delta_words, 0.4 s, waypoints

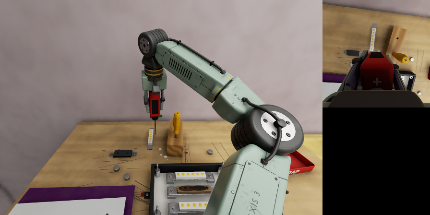R -27 281 529, -2 98 22, 99 -1 12, 41. Base. Camera 514, 0 48 88, 100 0 0

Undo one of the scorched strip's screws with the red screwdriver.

R right 39 near 144 tipnear 1 ccw 12 close 12 B500500500
